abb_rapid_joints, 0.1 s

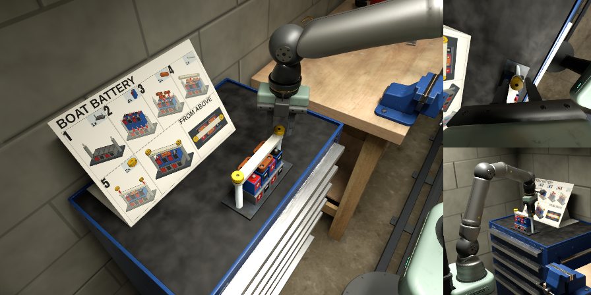R joints -2 17 14 94 -4 69 80, 526 114 1089, 0 0 -100, -89 -45 -1, 35. Torso joints 504. Camera 269 608 1603, 47 -51 -72, -78 -63 -7
MoveAbsJ [-2.2,17.5,13.6,93.9,-4.2,68.8,80.0], vmax, fine, tool0;
g_MoveTo 35.5;
Set_torso [503.9];

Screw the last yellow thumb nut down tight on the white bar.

MoveAbsJ [0.9,17.9,17.8,93.8,-5.8,68.9,52.4], vmax, fine, tool0;
